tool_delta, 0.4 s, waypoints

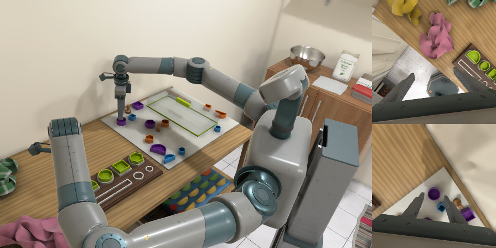R -211 953 1390, 0 100 0, -5 0 100, 64. L -239 797 679, 1 100 0, -13 0 99, 128. Base. Camera 1023, 6 58 81, 99 -11 0

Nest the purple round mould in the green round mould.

R501500532 L500500500 B500500500
